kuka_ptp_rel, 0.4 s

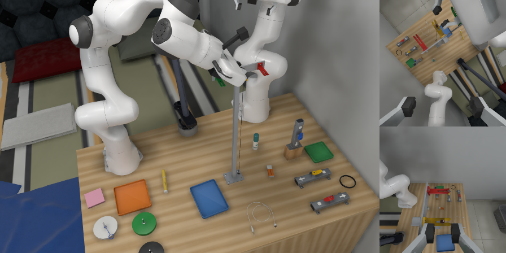R joints -14 -31 37 111 65 73 112, 413 40 645, 9 77 -63, 99 -12 0, 24. L joints 59 -22 -13 74 1 121 -175, 310 146 760, 1 -15 -99, -66 -74 10, 80. Camera 1126 -390 1266, -65 23 -72, 41 91 -7

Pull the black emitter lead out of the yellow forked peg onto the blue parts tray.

R: PTP_REL {A1 -0.40, A2 1.10, A3 3.05, A4 0.60, A5 -1.78, A6 -2.07, A7 0.54}
